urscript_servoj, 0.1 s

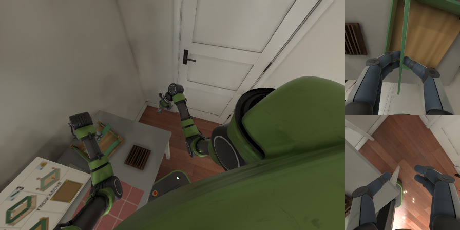R joints 11 13 100 43 -108 85, 570 -237 931, 23 0 -97, 9 -100 2, 50, tips 0 -34 146, 12 33 147, -12 33 147. L joints -2 16 101 -23 -90 -147, 583 244 954, -8 -1 -100, 79 60 -7, 0, tips 0 7 144, 12 -9 147, -12 -9 146. Torso joints 664. Base. Camera 95 -35 1656, 47 -27 -84, -50 -87 0
servoj([0.1900, 0.2286, 1.7527, 0.7492, -1.8802, 1.4823]) # right
rq_move(153) # right
set_thumb([0.000, -0.034, 0.146]) # right
set_index([0.012, 0.033, 0.147]) # right
set_middle([-0.012, 0.033, 0.147]) # right
servoj([-0.0357, 0.2856, 1.7710, -0.4068, -1.5626, -2.5701]) # left
rq_move(255) # left
set_thumb([0.000, 0.007, 0.144]) # left
set_index([0.012, -0.009, 0.147]) # left
set_middle([-0.012, -0.009, 0.146]) # left
set_torso([0.664])
set_base([0.000, 0.000, 0.0000])

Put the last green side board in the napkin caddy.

set_thumb([0.000, -0.035, 0.146]) # right
set_index([0.012, 0.033, 0.146]) # right
set_middle([-0.012, 0.033, 0.146]) # right
servoj([0.0601, 0.4498, 1.5628, -0.3344, -1.4813, -2.7020]) # left
set_thumb([0.000, -0.012, 0.134]) # left
set_index([0.012, 0.012, 0.137]) # left
set_middle([-0.012, 0.008, 0.137]) # left
set_base([0.000, 0.000, -0.0002])
